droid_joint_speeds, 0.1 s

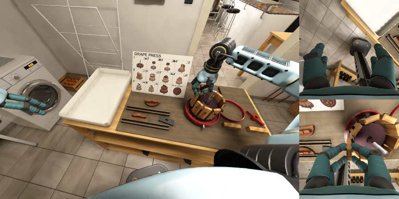R joints 104 80 -100 112 -86 93 -33, 419 -367 1067, 0 0 -100, -43 -90 0, 7, tips 19 -12 130, 19 11 130, -19 12 130, -19 -11 130. L joints 109 82 -89 111 -80 107 -44, 401 380 1151, 0 0 -100, 27 -96 0, 112, tips 19 66 131, 19 -66 131, -19 -66 131, -19 66 131. Torso joints 768. Base. Camera 126 -18 1462, 60 -15 -79, -25 -97 0

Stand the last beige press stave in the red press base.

[-0.15, -0.01, -0.07, 0.00, -0.10, -0.19, 0.01, 1.00, 0.000, 0.000, 0.000, 0.000, 0.000, 0.000, 0.000, 0.000, 0.000, 0.000, 0.000, 0.000, 0.00, 0.00, 0.00, -0.01, 0.00, 0.00, -0.01, 0.00, 0.000, 0.000, 0.000, 0.000, 0.000, 0.000, 0.000, 0.000, 0.000, 0.000, 0.000, 0.000, 0.000, 0.000, 0.000, 0.00]
